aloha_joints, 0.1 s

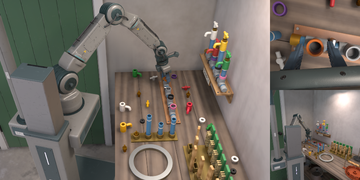R joints 30 49 -21 94 26 26 -6, 486 -438 841, 14 -23 -96, -85 -53 0, 47. Torso joints 523. Base. Camera -893 -564 1898, 75 17 -64, 23 -97 1
[0.525, 0.854, -0.358, 1.641, 0.447, 0.452, -0.097, 0.42, 0.523, 0.000, 0.000, 0.000]

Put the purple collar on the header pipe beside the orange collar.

[0.520, 0.842, -0.365, 1.643, 0.443, 0.463, -0.093, 0.42, 0.523, 0.000, 0.000, 0.000]
